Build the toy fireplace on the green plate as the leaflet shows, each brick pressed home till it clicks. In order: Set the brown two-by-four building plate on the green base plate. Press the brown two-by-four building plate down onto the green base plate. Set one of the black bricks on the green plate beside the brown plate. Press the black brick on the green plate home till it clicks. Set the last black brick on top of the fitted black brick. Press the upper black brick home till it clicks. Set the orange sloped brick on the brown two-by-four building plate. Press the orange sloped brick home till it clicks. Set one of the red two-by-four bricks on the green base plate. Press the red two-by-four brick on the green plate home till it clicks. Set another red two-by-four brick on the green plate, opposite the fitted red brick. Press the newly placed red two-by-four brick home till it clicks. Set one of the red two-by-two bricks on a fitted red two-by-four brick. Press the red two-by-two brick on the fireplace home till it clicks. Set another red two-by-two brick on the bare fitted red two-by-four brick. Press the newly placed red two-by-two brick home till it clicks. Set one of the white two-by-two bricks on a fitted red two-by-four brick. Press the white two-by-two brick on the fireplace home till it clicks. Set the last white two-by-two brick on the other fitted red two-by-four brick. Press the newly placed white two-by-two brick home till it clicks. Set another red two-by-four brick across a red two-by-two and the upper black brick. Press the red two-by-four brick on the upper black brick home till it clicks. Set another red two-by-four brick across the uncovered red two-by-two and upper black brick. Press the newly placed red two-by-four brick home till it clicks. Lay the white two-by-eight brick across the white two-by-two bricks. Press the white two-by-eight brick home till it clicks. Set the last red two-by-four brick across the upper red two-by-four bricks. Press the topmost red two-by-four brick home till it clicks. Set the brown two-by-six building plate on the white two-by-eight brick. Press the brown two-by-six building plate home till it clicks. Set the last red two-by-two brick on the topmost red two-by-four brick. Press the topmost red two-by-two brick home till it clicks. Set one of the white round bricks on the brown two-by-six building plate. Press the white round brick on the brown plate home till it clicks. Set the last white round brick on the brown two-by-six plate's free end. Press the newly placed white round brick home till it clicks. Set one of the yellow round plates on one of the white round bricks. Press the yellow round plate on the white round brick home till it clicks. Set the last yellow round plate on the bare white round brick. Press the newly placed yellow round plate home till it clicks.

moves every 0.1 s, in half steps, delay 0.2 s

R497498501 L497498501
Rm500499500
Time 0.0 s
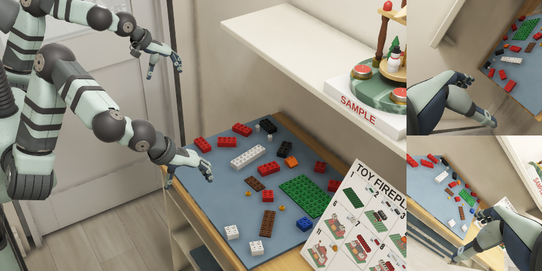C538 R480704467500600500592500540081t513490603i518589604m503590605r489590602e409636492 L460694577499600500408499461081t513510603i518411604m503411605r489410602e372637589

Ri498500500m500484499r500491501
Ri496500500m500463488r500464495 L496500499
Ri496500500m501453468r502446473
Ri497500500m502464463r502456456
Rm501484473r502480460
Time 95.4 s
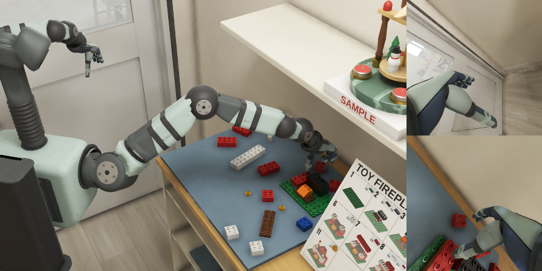C538 R575752533500600500586500551076t513494604i520582605m506583605r491534555e489678512 L394711621500600499473499404081t513510603i518411604m503411605r489410602e330654559

R534484460500566500500
R540494456500576498500
R540502456500576498500
R532514462500562498500
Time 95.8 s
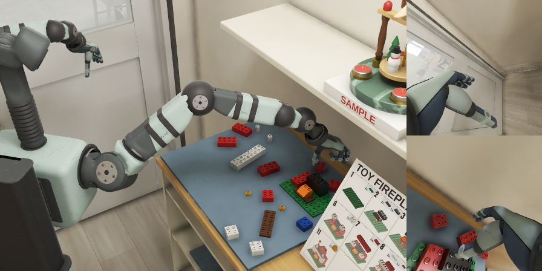C538 R582745526500600500599500512074t513496604i520582605m505583605r491534555e488676514 L394711621500600499473499404081t513510603i518411604m503411605r489410602e330654559

R524524472500546498500
R512526484500526498500
R502522492498510500500
R496510498
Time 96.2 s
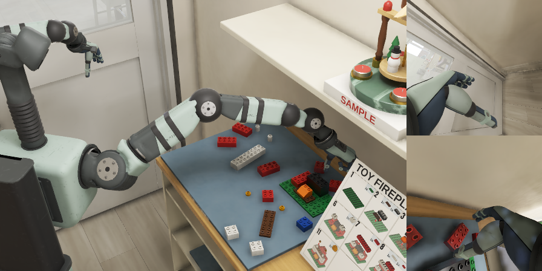C538 R588749519500600500595500470074t513496604i520582605m505583605r491534555e491685518 L394711621500600499473499404081t513510603i518411604m503411605r489410602e330654559

hold
hold
R498498498
R498508498
R496528496502502500500
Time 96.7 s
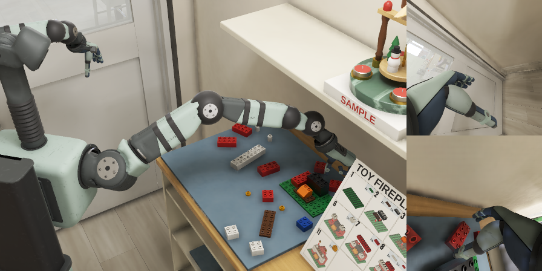C538 R588752519500600500595500468074t513496604i520582605m505583605r491534555e492687519 L394711621500600499473499404081t513510603i518411604m503411605r489410602e330654559

R496542494502504500500
R498536496
R498522498
R496508500
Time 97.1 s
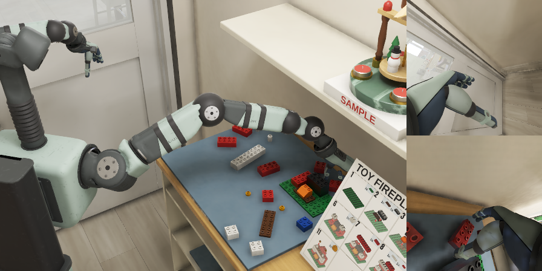C538 R588757518500600500594500466074t513496604i520582605m505583605r491534555e493690519 L394711621500600499473499404081t513510603i518411604m503411605r489410602e330654559

hold
hold
hold
Rt500503500i500497500m500497500
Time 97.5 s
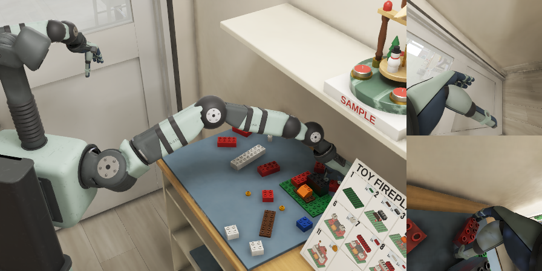C538 R589761518500600500594500466074t513496604i520582605m505583605r491534555e494691519 L394711621500600499473499404081t513510603i518411604m503411605r489410602e330654559

Rt500507500i500494500m500494500
Rt500510500i500491500m500491500
Rt500511500i500490500m500489500
Rt500502500i500499500m500499500
Rt500510501i500497501m500498500r500500499
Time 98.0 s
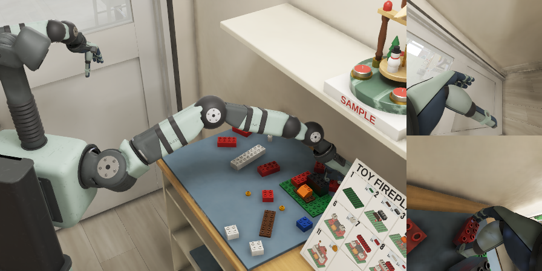C538 R589760518500600500594500466061t513503604i520576605m505576605r491534555e494691519 L394711621500600499473499404081t513510603i518411604m503411605r489410602e330654559

Rt501518500i500494501m500495500r500500497
Rt501520499i499491500m500492499
R498494498i499490500m500491499
R498484498m499490499r500500498
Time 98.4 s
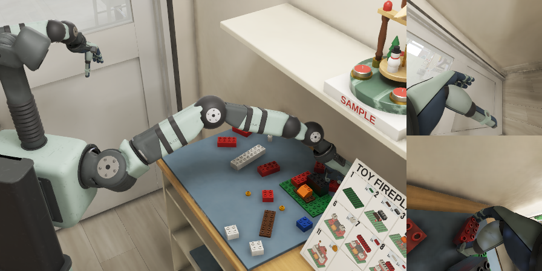C538 R588760518500600500594500466059t513505605i520576606m506576605r491534554e494691519 L394711621500600499473499404081t513510603i518411604m503411605r489410602e330654559

R496472498r500500498
R496458500r500500498
R496450500
R498448498m500491499r500501498
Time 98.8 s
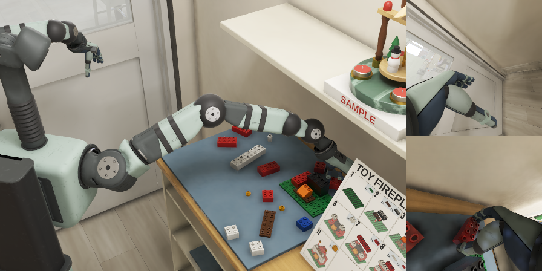C538 R588757518500600500594500466059t513505605i519576606m505576605r491534551e494690519 L394711621500600499473499404081t513510603i518411604m503411605r489410602e330654559

R496456496500498498500
R494470494500494500500
R486480488500482500500r500501498
R474488476500462500500
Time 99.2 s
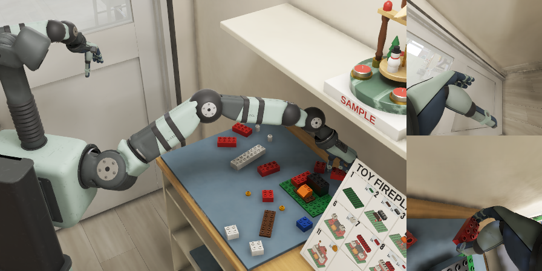C538 R588747518500600500595500468059t513505605i519576606m505576605r491535549e492685518 L394711621500600499473499404081t513510603i518411604m503411605r489410602e330654559

R462494466500444500500
R454496456500432500500e488460448
R452496454500428500500
R456496458500432502500
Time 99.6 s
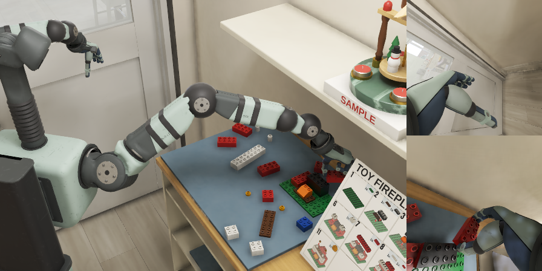C538 R583746513500600500600500500058t513505605i519576606m505576605r491536547e488677511 L394711621500600499473499404081t513510603i518411604m503411605r489410602e330654559

R466502470500446502500e508504454
R478514482500466500500e514516480
R488526492500482500500e514518494
R494538496
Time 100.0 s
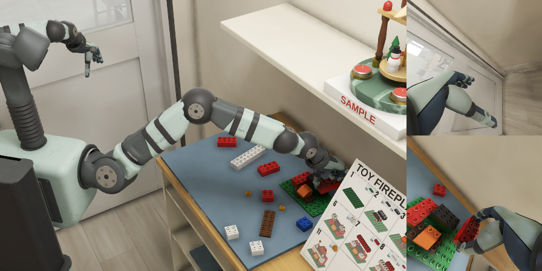C538 R575747505500600500590500544058t513505605i519576606m505576605r491536547e488673500 L394711621500600499473499404081t513510603i518411604m503411605r489410602e330654559

R496542498
R498538496
R498524496
hold
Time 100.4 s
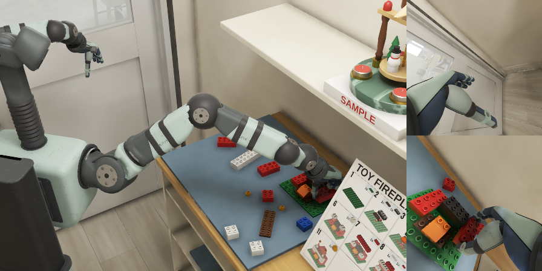C538 R574755505500600500587500549058t513505605i519576606m505576605r491536547e491676499 L394711621500600499473499404081t513510603i518411604m503411605r489410602e330654559

R496500500
hold
hold
R496502502500498500500t499518499
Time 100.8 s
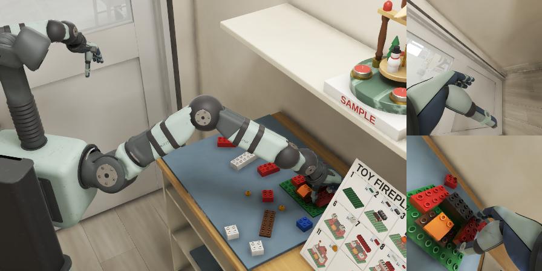C538 R574758504500600500587500549058t513505605i519576606m505576605r491536547e492678499 L394711621500600499473499404081t513510603i518411604m503411605r489410602e330654559

R496504504500496500500
R496504504
R498502502
R500502502
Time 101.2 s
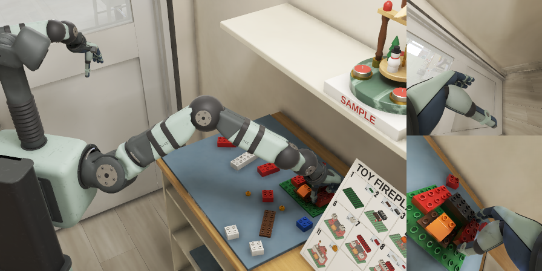C538 R574758505500600500587500550058t512505605i519576606m505576605r491536547e492678499 L394711621500600499473499404081t513510603i518411604m503411605r489410602e330654559

R500502500
R498506500t502518499
R498508500
hold
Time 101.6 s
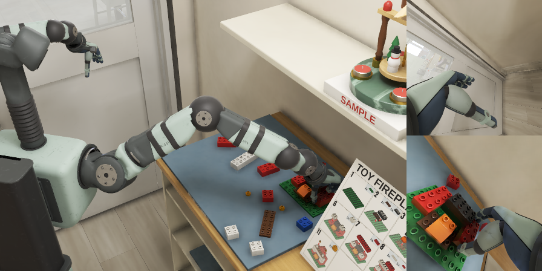C538 R574759506500600500587500550058t511504605i519575606m505576605r491536547e492679500 L394711621500600499473499404081t513510603i518411604m503411605r489410602e330654559

R498508498
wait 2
R498504498500502500500
R498500498500506500500
R496500498
hold
